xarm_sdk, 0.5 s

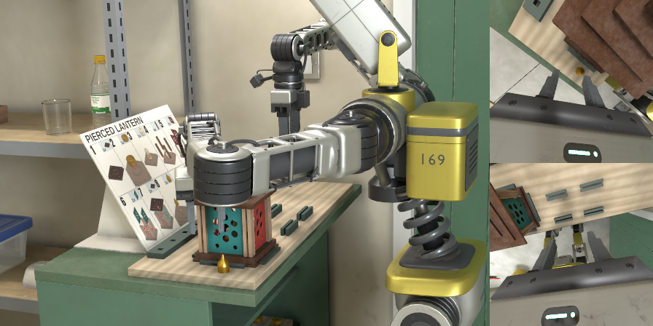R 295 -110 1074, 0 0 -100, 5 -100 0, 59. L 347 215 966, 11 -20 -97, -87 -49 0, 45. Base. Camera -365 1546 1440, 41 -88 -23, -91 -42 -4
right.set_servo_cartesian([294.8, -109.6, 1074.1, 179.7, 0.1, 2.6])
right.set_gripper_position(459)
left.set_servo_cartesian([346.6, 215.0, 965.8, -180.0, -13.5, -60.7])
left.set_gripper_position(344)
base.move(0.0, 0.0, 0.0)

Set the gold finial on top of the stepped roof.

right.set_servo_cartesian([294.9, -109.3, 1073.8, 179.7, 0.1, 2.6])
left.set_servo_cartesian([322.8, 211.8, 932.5, -179.8, -15.9, -87.5])
base.move(-0.1, 0.0, 0.0)
